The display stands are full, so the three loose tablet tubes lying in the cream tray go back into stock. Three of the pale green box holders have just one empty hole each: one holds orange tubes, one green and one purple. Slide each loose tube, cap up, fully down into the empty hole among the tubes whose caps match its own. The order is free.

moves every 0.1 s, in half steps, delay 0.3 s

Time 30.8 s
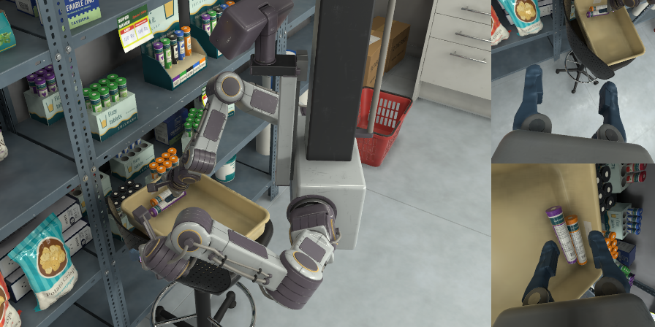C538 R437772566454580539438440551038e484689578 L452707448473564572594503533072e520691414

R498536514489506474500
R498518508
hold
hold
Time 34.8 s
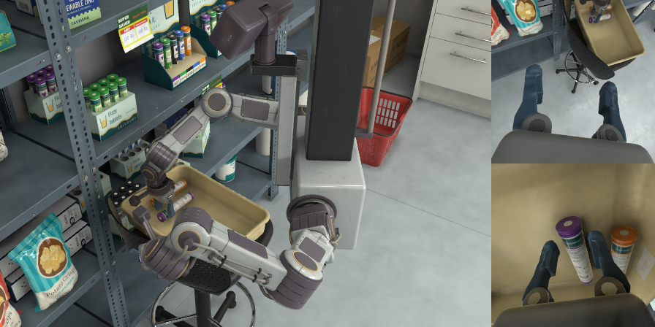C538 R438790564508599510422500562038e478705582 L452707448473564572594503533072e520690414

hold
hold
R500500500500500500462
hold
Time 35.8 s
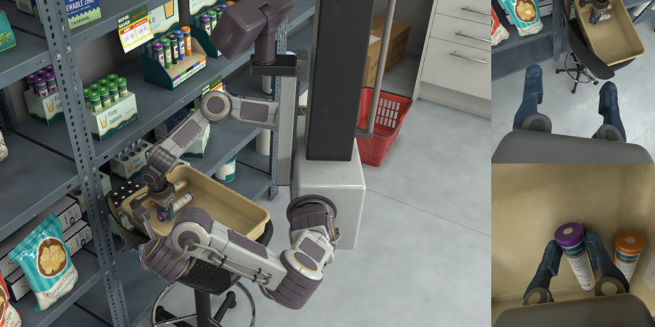C538 R438792564508599509422500562027e478706582 L452707448473564572594503533072e520691414

hold
hold
hold
hold
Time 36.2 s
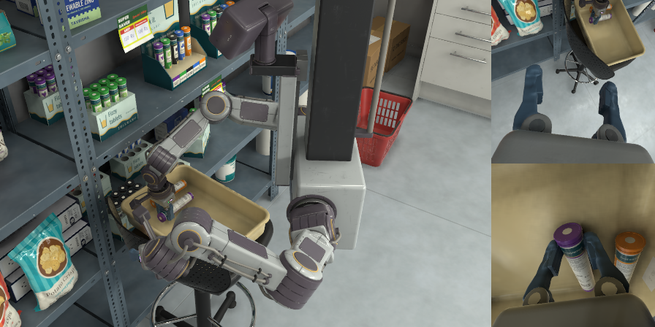C538 R438792564508599509422500562026e478706582 L452707448473564572594503533072e520690414

R500486500
R500464500
R498428500
R500400502500500500500
R502392508500504504500
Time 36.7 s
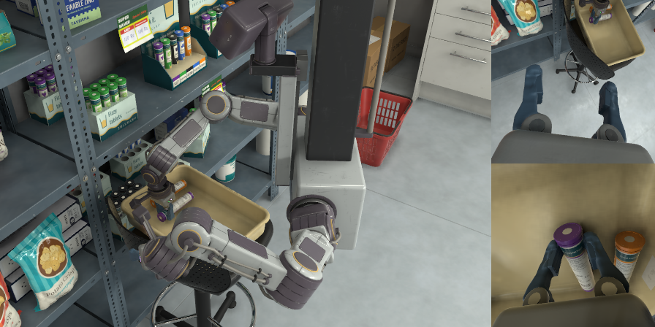C538 R438790564507599509422500562026e478704583 L452707448473564572594503533072e520691414

R509402516498508510500
R511422528499514516500
R513438540497518522500
R516452546495522526500
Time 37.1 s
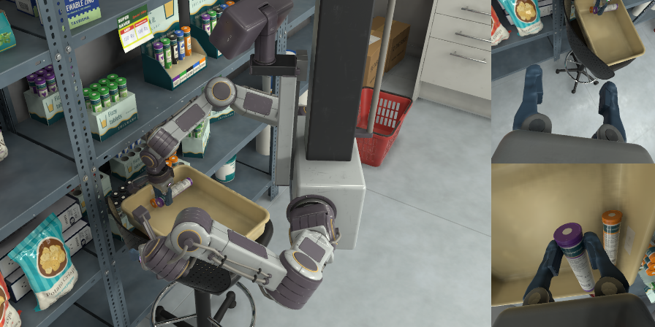C538 R438775564505599509422498563026e481696584 L452707448473564572594503533072e520691414

R518460551495526530500
R520466553495528532500
R520470555495528532500
R520472555495528534500
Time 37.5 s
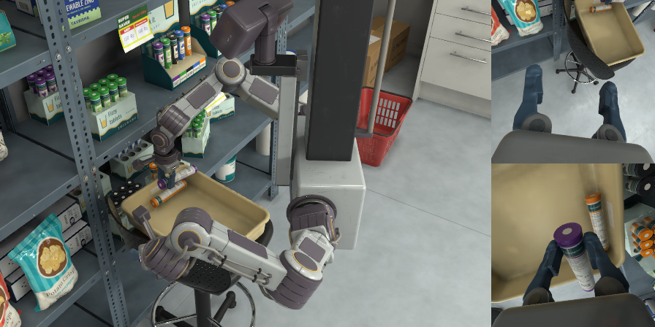C538 R441764572490599507433488573026e489686600 L452707448473564572594503533072e520691414

R520472555495528534500
R520472557495528534500
R520472557495528534500
R520474557495528534500
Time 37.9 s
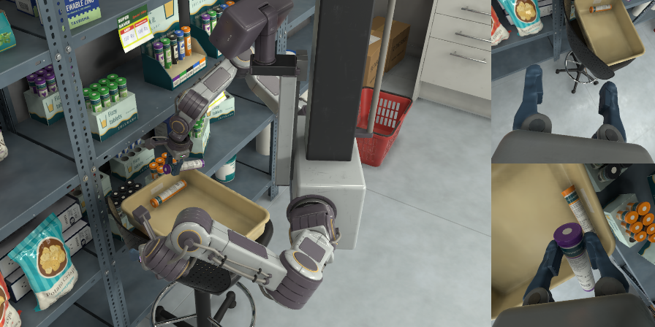C538 R444758582470595507450478584026e498684615 L452707448473564572594503533072e520691414

R518478557493528534500
R518484557493528534500
R516488559495528534500
R516492559495528534500
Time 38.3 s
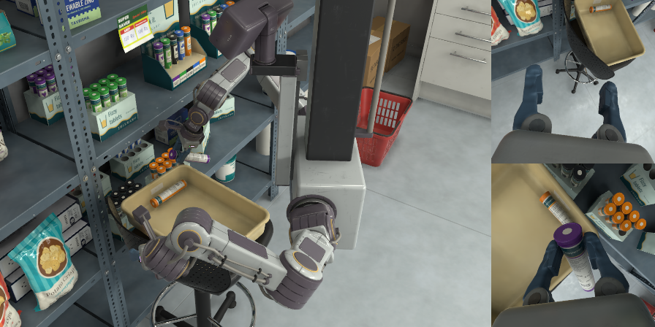C538 R448754591454588510467473591026e506684623 L452707448473564572594503533072e520691414

R514498560495528534500
R514504560495528534500
R514508562495528534500
R512516562495528534500e535560537
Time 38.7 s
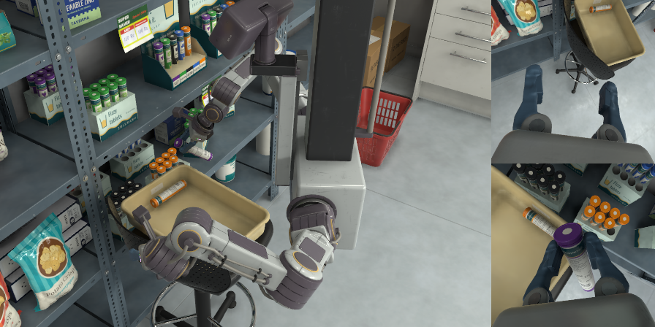C538 R451752602437576516491473596026e517690635 L452707448473564572594503533072e520691414

R512520562495528534500e535568535
R512526562495530536500e541580535
R510530562495528536500
R510530558495526532500
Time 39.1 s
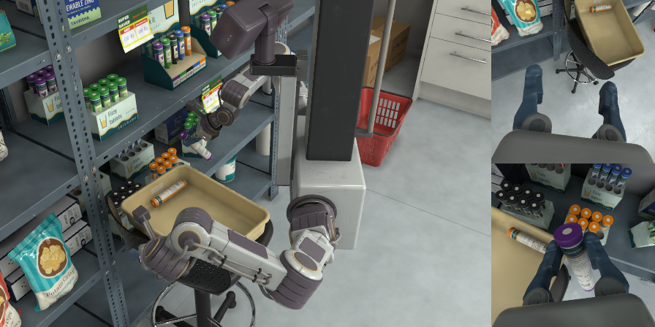C538 R453754613426563525513477596026e524700642 L452707448473564572594503533072e520691414

R508530548495522528500
R507528540497518524500
R507522536497516522500e616614486
R507512536499516520500
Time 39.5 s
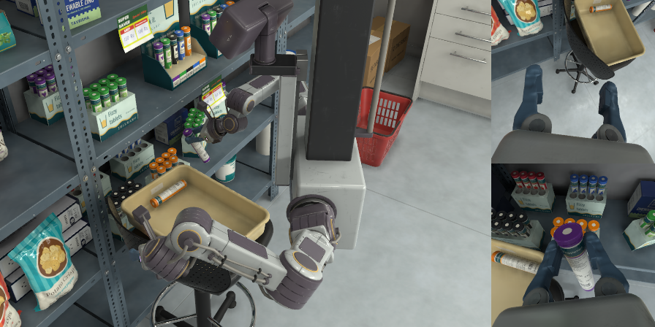C538 R454759622420550534530483594026e532713646 L452707448473564572594503533072e520690414

R509506538501516518500
R507506542501516518500
R506512546501516520500
R508516552501520524500
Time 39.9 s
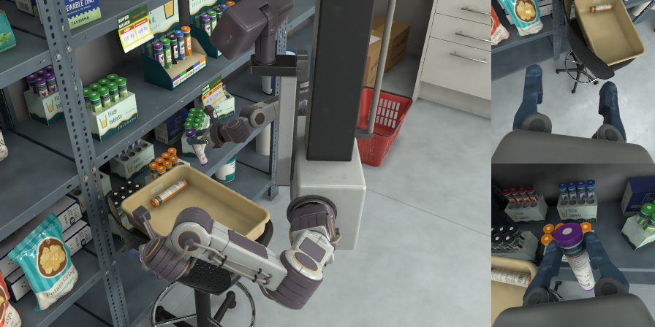C538 R455763627419541541541490591026e549731646 L452707448473564571594503533072e520691414

R508518552501520524500
R503512538501516518500
hold
hold
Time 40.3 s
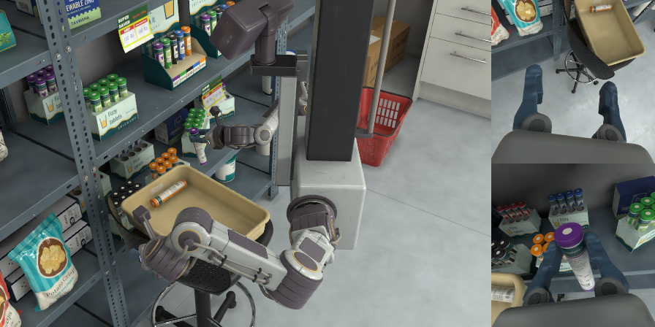C538 R457767635419531549552498586026e537724647 L452707448473564572594503533072e520691414

hold
hold
hold
hold
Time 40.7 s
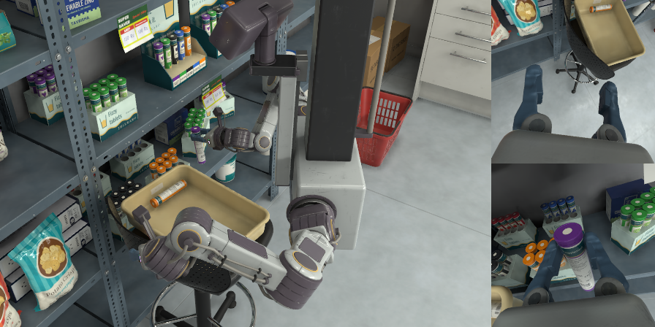C538 R457768638420528553555500583026e530723646 L452707448473564572594503533072e520691414

B498497500
B494490500
B489481500
B484472500
B478464499
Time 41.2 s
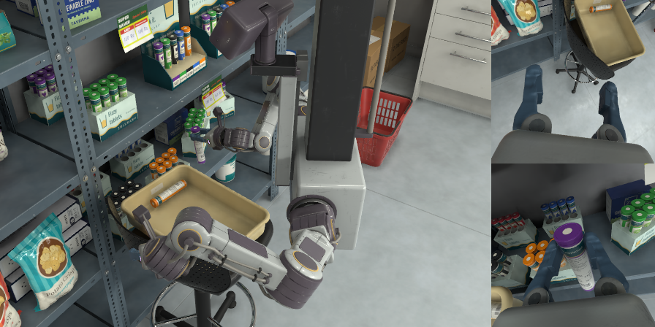C538 R458768639420528553555500583026e530722647 L453707449473564571594503533072e521691416

B474457499
B471451500
B468447500
B466443499
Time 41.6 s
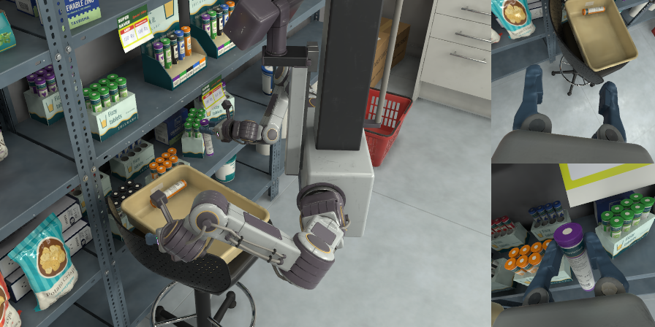C538 R467767653420527553555500583026e540722662 L462707464473564572594503533072e530690430

B465442499
B465442499
B466444500
B469447500
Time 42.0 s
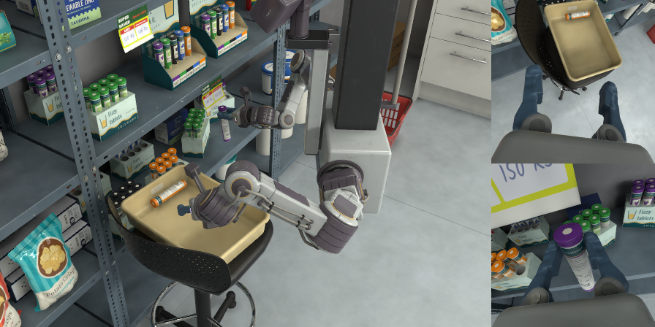C538 R481767674420527553555500583026e551722679 L475707484473564572594503533072e541690448

B471451499
B474457499
R500500498 B479464500
B484473500
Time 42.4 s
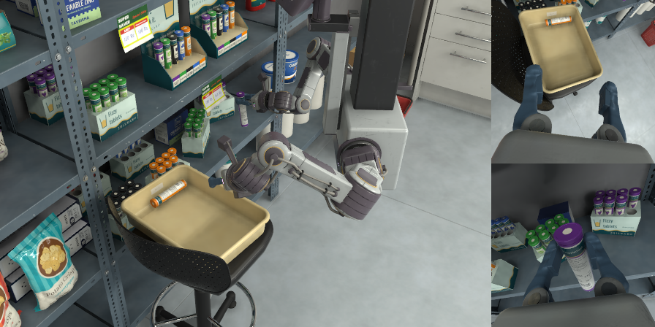C538 R498767700420527553555500583026e570723708 L492707510473564572594503533072e560691476

B489481500
B494491500
hold
hold
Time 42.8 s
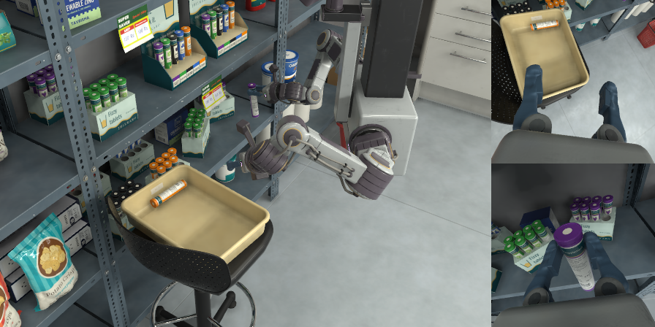C538 R507767713420527553555500583026e579723720 L500707523473564572594503533072e568691489

hold
hold
hold
hold
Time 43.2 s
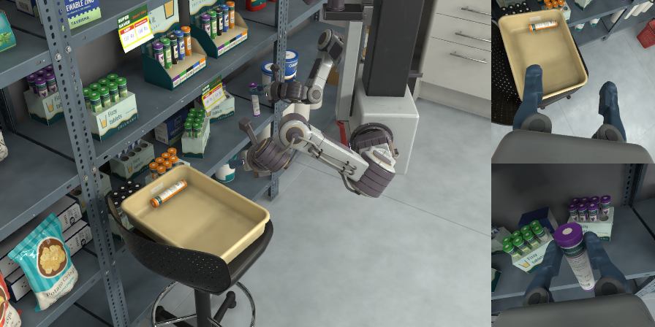C538 R507767712420527553555500583026e579723720 L500707522473564572594503533072e568691489

hold
R483498537506498510500
R468500575513494520500
R459504603515492526500
